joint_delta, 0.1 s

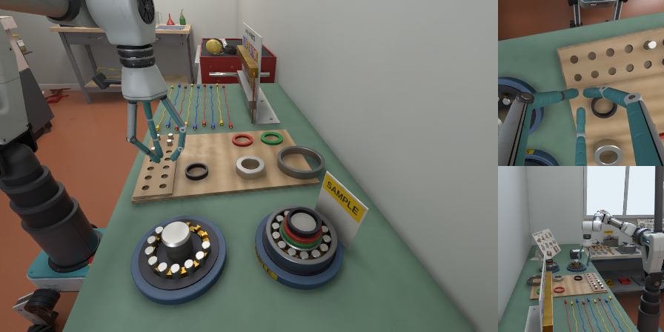R joints 123 44 -108 128 107 -80 23, 479 -124 958, 0 -1 -100, 54 84 0, 19, tips 0 -11 200, 10 5 199, -23 13 200. Torso joints 285. Base. Camera 657 -576 1270, 5 80 -60, 100 -4 3

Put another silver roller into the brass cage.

R502431521533511531577500t500499499i500500500m500500500
